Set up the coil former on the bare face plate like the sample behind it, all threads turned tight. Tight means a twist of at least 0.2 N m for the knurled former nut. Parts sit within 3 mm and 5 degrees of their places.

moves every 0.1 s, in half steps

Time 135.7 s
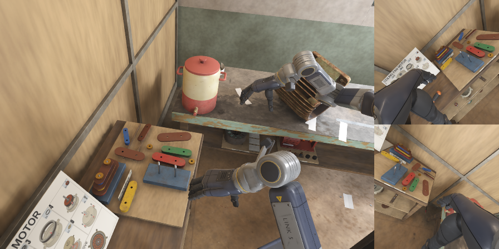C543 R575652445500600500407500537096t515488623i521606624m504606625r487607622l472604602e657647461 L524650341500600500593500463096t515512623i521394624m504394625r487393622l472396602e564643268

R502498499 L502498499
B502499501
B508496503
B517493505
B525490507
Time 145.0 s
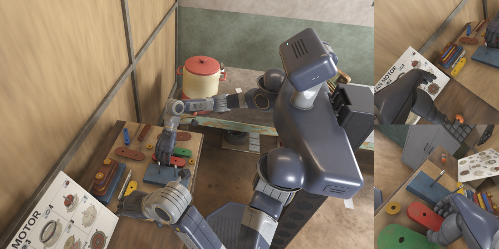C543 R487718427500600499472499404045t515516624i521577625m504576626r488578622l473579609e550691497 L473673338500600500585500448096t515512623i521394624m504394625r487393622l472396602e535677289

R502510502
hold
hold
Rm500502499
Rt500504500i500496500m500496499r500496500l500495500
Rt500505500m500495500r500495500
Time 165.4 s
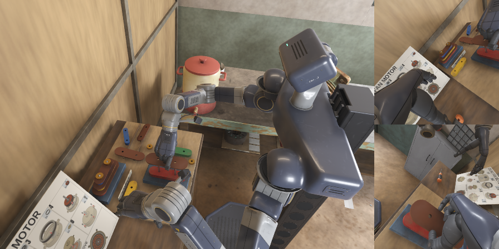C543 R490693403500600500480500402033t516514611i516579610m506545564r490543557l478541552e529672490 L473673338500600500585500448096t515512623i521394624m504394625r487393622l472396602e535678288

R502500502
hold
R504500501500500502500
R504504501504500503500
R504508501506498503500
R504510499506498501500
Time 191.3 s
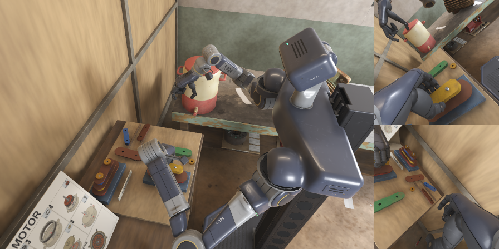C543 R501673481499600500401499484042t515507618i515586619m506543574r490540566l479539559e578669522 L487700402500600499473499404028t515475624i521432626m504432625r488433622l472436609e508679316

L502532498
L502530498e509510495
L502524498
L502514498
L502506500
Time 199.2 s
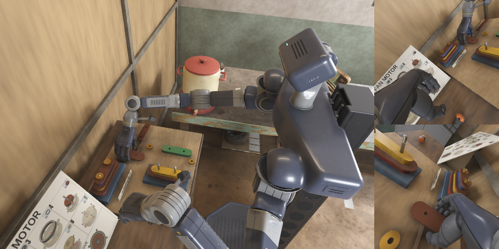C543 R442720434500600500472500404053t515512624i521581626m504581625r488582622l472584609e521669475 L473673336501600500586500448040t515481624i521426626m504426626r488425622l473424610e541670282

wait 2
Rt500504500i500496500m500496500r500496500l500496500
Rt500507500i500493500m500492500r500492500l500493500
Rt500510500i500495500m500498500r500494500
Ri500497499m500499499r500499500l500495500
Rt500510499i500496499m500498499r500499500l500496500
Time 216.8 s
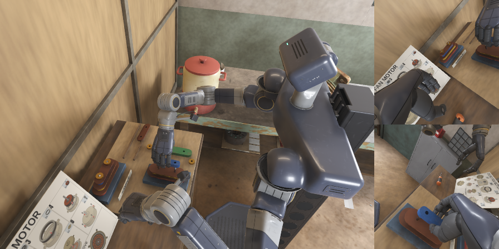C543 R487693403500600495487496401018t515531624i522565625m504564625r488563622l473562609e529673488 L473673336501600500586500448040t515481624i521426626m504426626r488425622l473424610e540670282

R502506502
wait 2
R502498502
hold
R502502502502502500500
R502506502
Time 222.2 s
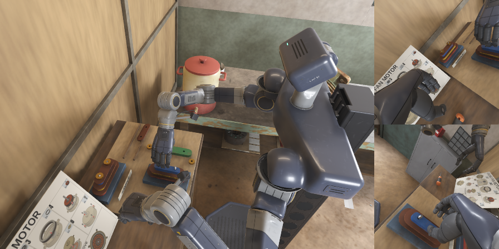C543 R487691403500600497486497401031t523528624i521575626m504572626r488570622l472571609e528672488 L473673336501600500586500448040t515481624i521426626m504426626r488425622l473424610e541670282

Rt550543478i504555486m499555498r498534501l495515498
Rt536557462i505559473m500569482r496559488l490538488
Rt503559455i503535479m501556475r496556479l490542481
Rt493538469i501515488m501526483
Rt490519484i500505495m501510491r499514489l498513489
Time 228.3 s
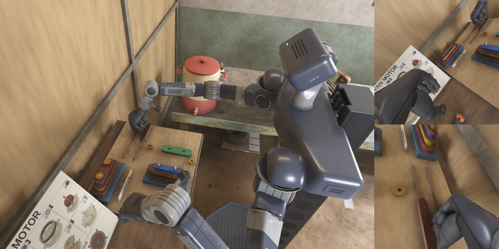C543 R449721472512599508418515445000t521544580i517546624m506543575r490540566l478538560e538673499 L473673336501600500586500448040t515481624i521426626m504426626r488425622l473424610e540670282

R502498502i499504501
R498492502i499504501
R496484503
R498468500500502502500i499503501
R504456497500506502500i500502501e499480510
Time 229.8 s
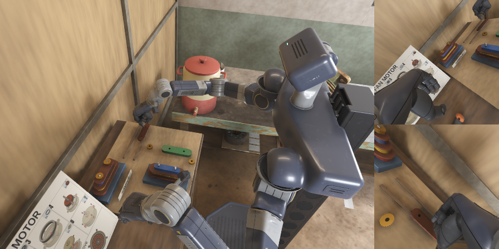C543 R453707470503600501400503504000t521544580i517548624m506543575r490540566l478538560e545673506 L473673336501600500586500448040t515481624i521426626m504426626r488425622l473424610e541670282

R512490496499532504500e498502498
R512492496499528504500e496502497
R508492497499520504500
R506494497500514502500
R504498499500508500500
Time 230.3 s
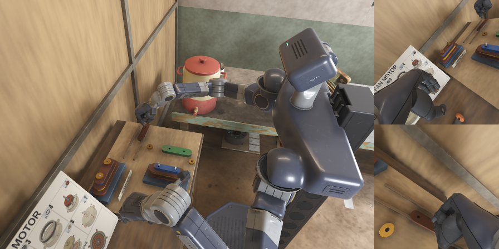C543 R454706469500600500403500524000t521544580i517548624m506543575r490540566l478538560e545674505 L473673336501600500586500448040t515481624i521426626m504426626r488425622l473424610e540670282

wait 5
R502500502
hold
hold
hold
R489518508500496500500
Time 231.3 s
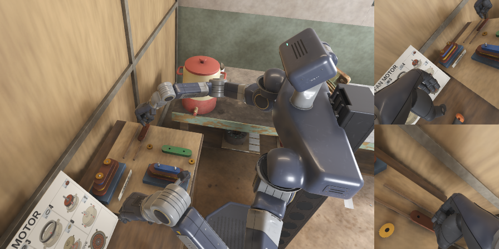C543 R454706470500600500403500524000t521544580i517548624m506543575r490540566l478538560e544674505 L473673336501600500586500448040t515481624i521426626m504426626r488425622l473424610e540670282

R476538513500494500500
R470546514500494500500
R470544514500494502500
R481534511500496502500
R495522505
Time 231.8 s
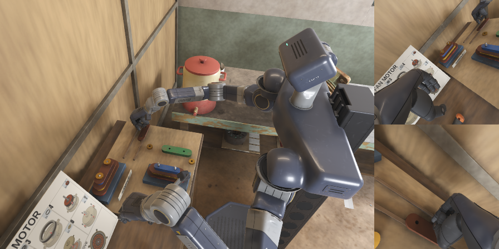C543 R447718473500600500402500519000t521544580i517548624m506543575r490540566l478538560e543677502 L473674336501600500586500448040t515481624i521426626m504426626r488425622l473424610e540670282

R500516502500498502500
R502514502
R504510499e502498502
R508504499
R512500498i499503501
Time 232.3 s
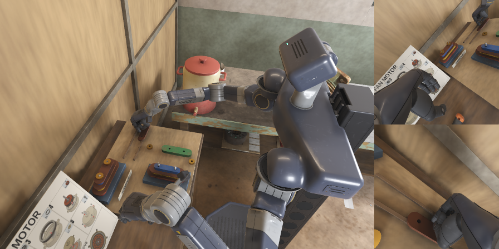C543 R447721473499600500402499519000t521544580i517549624m506543575r490540566l478538560e544678502 L473673336501600500586500448040t515481624i521426626m504426626r488425622l473424610e541670282

R514500498
R514502498
R514502498
Ri500499500
Ri500498500
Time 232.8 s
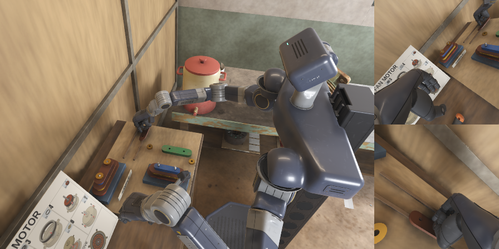C543 R450720472499600500402499519000t521544580i516552626m506543575r490540566l478538560e546679503 L473673336501600500586500448040t515481624i521426626m504426626r488425622l473424610e541670282

hold
Ri501495498
hold
R502500502
hold
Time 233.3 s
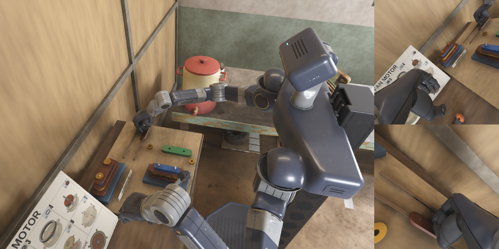C543 R450721472500600500402500519000t521544580i517548624m506543575r490540566l478538560e546679503 L473674336501600500586500448040t515481624i521426626m504426626r488425622l473424610e540670282

hold
R500494502
R498492502
R498490500i500499500
R500486500i500500501
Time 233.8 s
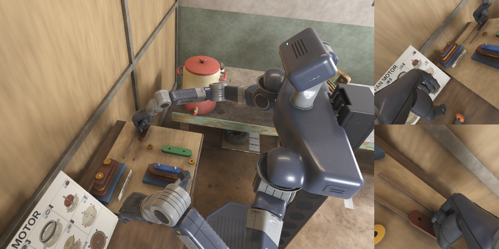C543 R449719473500600500402499519000t521544580i517547624m506543575r490540566l478538560e546679503 L473673336501600500586500448040t515481624i521426626m504426626r488425622l473424610e541670282

R500478500i499504502
R502468500i500501500
R515458494i500499500
R529452488
R531458488
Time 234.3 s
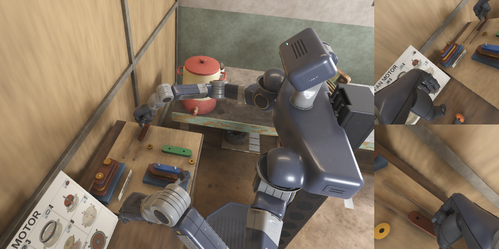C543 R452710471499600500402499519000t521544580i517548625m506543575r490540566l478538560e545676505 L473673336501600500586500448040t515481624i521426626m504426626r488425622l473424610e541670282

R525470491e501486510
R514484496
R506494499
hold
hold
R489518508
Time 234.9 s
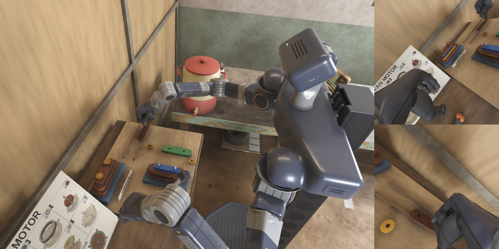C543 R455706470499600500402499519000t521544580i517548624m506543575r490540566l478538560e546674506 L473673336501600500586500448040t515481624i521426626m504426626r488425622l473424610e540670282

R473536512500500498500
R467544512
R467544512
R477534511
R491522505
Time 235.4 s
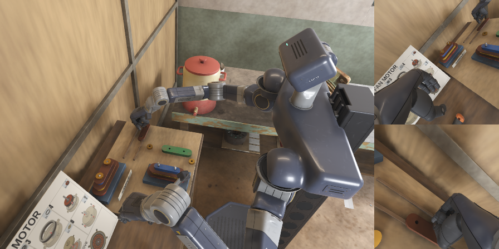C543 R447717473501600500402501519000t521544580i517548624m506543575r490540566l478538560e543677502 L473674336501600500586500448040t515481624i521426626m504426626r488425622l473424610e540670282

R498516502
R502514502
R506508499
R510504499
R512500498
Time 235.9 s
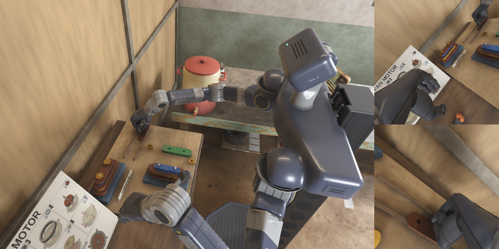C543 R447720473500600500402500519000t521544580i517548624m506543575r490540566l478538560e544679502 L473673336501600500586500448040t515481624i521426626m504426626r488425622l473424610e540670282

R512498498e505496505
R512498498
R512500498
hold
hold
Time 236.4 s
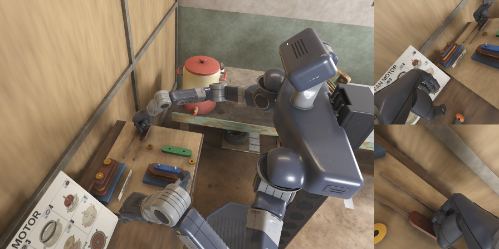C543 R449720472500600500402500519000t521544580i517548624m506543575r490540566l478538560e546679503 L473673336501600500586500448040t515481624i521426626m504426626r488425622l473424610e541670282

R502498502
hold
hold
hold
R502496500
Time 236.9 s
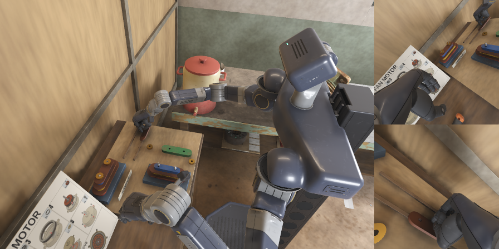C543 R450720472500600500402500519000t521544580i517548624m506543575r490540566l478538560e546679503 L473673336501600500586500448040t515481624i521426626m504426626r488425622l473424610e541670282

R502492500
R502490500
R502490502
R502492502
R502490500
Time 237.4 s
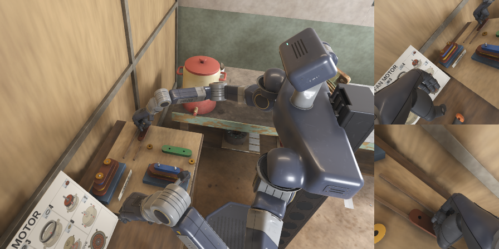C543 R450718472500600500402500519000t521544580i517548624m506543575r490540566l478538560e545678503 L473673336501600500586500448040t515481624i521426626m504426626r488425622l473424610e541670282

R502484500
R504478499
R514464496
R523454491
R525456489
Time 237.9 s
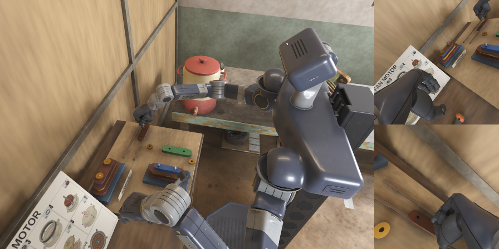C543 R452710471500600500402500519000t521544580i517548624m506543575r490540566l478538560e545676505 L473673336501600500586500448040t515481624i521426626m504426626r488425622l473424610e541670282

R523468491e501484510
R513482494
hold
hold
hold
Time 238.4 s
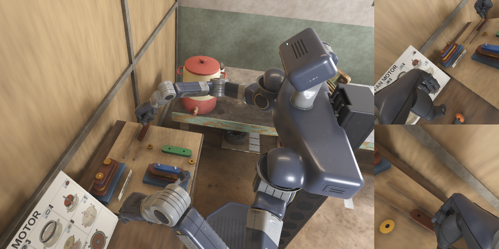C543 R455706470500600500402500519000t521544580i517548624m506543575r490540566l478538560e546674506 L473674336501600500586500448040t515481624i521426626m504426626r488425622l473424610e540670282

R497522506
R489542511
R489542511
R493532507
R499526504
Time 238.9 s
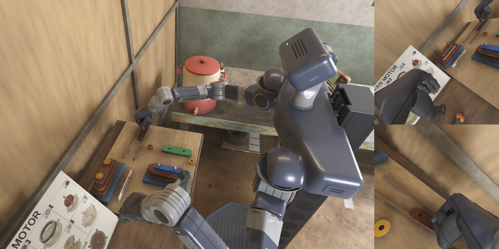C543 R452715472501600500402501519000t521544580i517548624m506543575r490540566l478538560e546677504 L473673336501600500586500448040t515481624i521426626m504426626r488425622l473424610e540670282

R502518502
R504510499
R506506499
R510502499
R514498498
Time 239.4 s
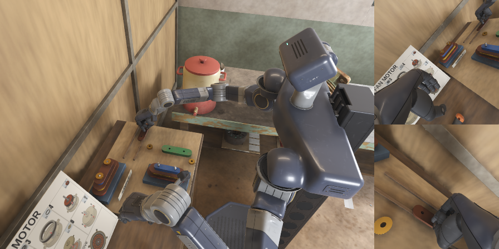C543 R453718472500600500402500519000t521544580i517548625m506543575r490540566l478538560e548679504 L473673336501600500586500448040t515481624i521426626m504426626r488425622l473424610e541670282

R514496500
R516498500
R516500498498500500500
R516502498e507500505
R516504498
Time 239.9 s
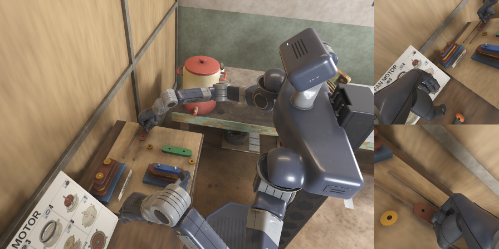C543 R457717471500600499402500519000t521544580i517548624m506543575r490540566l478538560e550680506 L473673336501600500586500448040t515481624i521426626m504426626r488425622l473424610e540670282

R514504498
R514504498
R514502498
R516502498
R516500498
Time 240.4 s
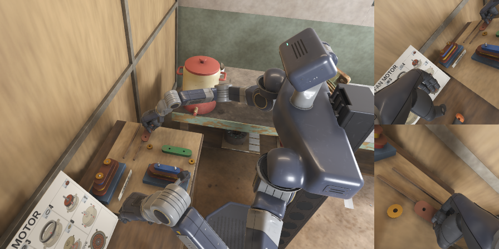C543 R461719470500600499402500519000t521544580i517547624m506543575r490540566l478538560e553682506 L473673336501600500586500448040t515481624i521426626m504426626r488425622l473424610e540670282

R514500498
R514502498
R514504498
R516502498
R520500497
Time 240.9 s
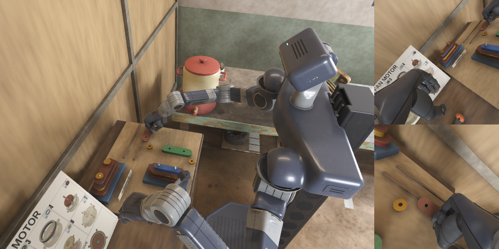C543 R464719470500600499402500519000t521544580i517547624m506543575r490540566l478538560e556684507 L473673336501600500586500448040t515481624i521426626m504426626r488425622l473424610e540670282

R524500497
R524500497
R524500497e511500505
R524498497
R522498497
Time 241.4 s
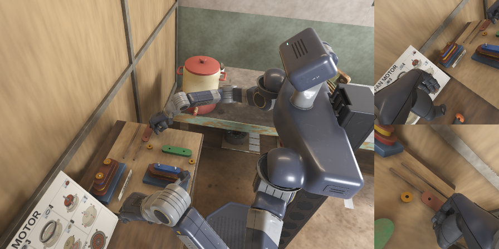C543 R470719469500600499402500519000t521544580i517547624m506543575r490540566l478538560e560685508 L473673336501600500586500448040t515481624i521426626m504426626r488425622l473424610e540670282

R514500496
hold
hold
hold
R498476498
R487456496499500496500
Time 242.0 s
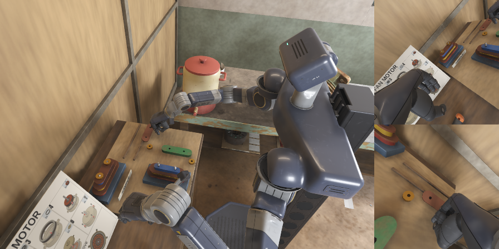C543 R471718468500600499402500519000t521544580i517547624m506543575r490540566l478538560e560685508 L473673336501600500586500448040t515481624i521426626m504426626r488425622l473424610e540670283

R458470485498500488500
R430492475497500480500
R434506472498500482500e418462462
R453512480496500488500e448476471
R479516493
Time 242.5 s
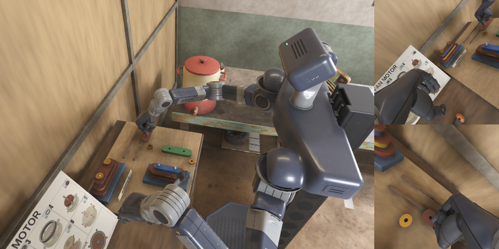C543 R457716462515599497403515519000t521544580i517547624m506543575r490540566l478538560e541676501 L472674336501600500586499448040t515481624i521426626m504426626r488425622l473424610e540670283

R498518498500500500500
R506514501
R508510501
R508506501
R510504501
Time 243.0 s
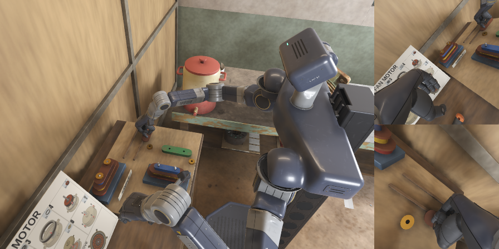C543 R457719462515599497403515519000t521544580i517547624m506543575r490540566l478538560e542677500 L473673336501600500586500448040t515481624i521426626m504426626r488425622l473424610e541670282

R514504500
R514504500
R514504500
R514506500
R514506500
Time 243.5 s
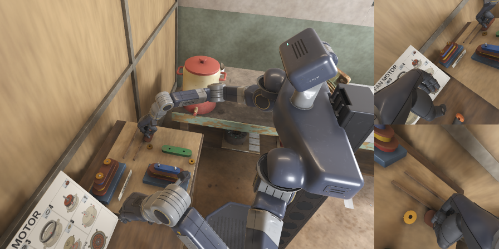C543 R460719462514599497403515519000t521544580i517546624m506543575r490540566l478538560e544679501 L473673336501600500586500448040t515481624i521426626m504426626r488425622l473424610e540670282

R516506498i500502501
R520502497i500501500
R524502499i500502501
R524502499
R524502499
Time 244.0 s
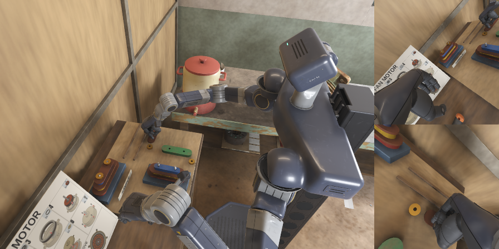C543 R465720461514599497403515519000t521544580i518547624m506543575r490540566l478538560e547681503 L473673336501600500586500448040t515481624i521426626m504426626r488425622l473424610e540670282

R524502499i499503501e511502509
R524502499e511500509
R524502499
R526504499
R526504499
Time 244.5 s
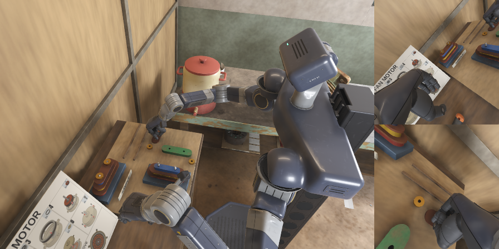C543 R471720460514599497403514519000t521544580i517548625m506543575r490540566l478538560e550682505 L473673336501600500586500448040t515481624i521426626m504426626r488425622l473424610e540670282

R524504499
R516504498
hold
hold
hold
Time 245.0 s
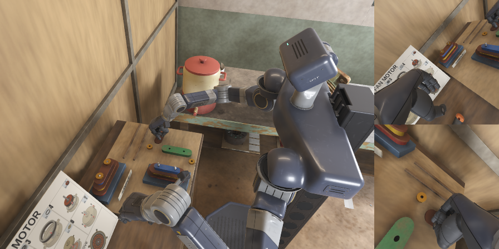C543 R473720460514599497403515519000t521544580i517548625m506543575r490540566l478538560e552683505 L473673336501600500586500448040t515481624i521426626m504426626r488425622l473424610e540670283

R502482502
R502460502
R499450506501492504500i500499500
R500454512499484508500e506478517
R498464514499478510500
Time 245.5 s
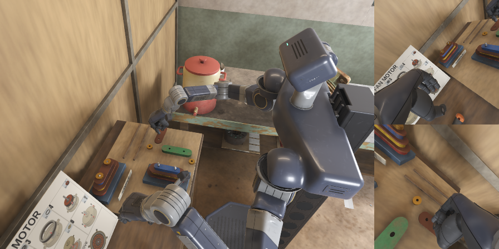C543 R473710462511599498401511511000t521544580i517548625m506543575r490540566l478538560e552679508 L473673336501600500586500448040t515481624i521426626m504426626r488425622l473424610e540670282

R498476514500474512500
R498484514500474514500
R498488514500476512500
R498490512501482508500
R499494508501488506500
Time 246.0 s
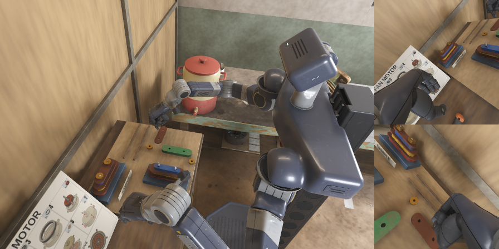C543 R471706465501600500401501489000t521544580i517548625m506543575r490540566l478538560e558679511 L473673336501600500586500448040t515481624i521426626m504426626r488425622l473424610e540670282

R501496504
hold
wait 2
Rt500500502i500503501
Rt499498518i498517504
Rt496481538i497537504
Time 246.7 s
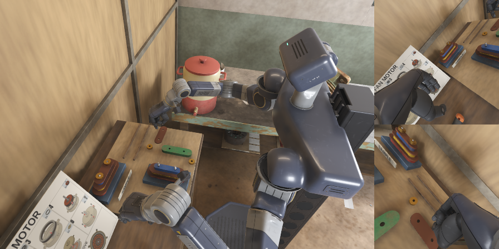C543 R471706466501600500401500488000t521544591i516558627m506543575r490540566l478538560e559679511 L473673336501600500586500448040t515481624i521426626m504426626r488425622l473424610e540670282

Rt495458540i498548499l501500500
Rt495448524i500540495
Rt498463507
Rt499482499l501501500
Rt500493498
